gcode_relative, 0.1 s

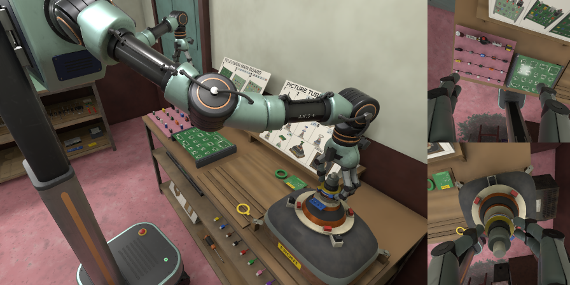R 420 -701 273, 0 0 -100, -34 -94 0, 52, tips 0 -35 145, 12 34 147, -12 34 146. L 657 236 360, 0 0 -100, 0 -100 0, 126, tips 0 75 145, 12 -74 147, -12 -74 147. Base. Camera -139 -849 760, 56 61 -56, 72 -69 -4

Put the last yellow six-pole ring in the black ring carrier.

T1 G91 G1 X0.2 Y0.2 Z5.5 A0.0 B0.0 C0.0 S52.8
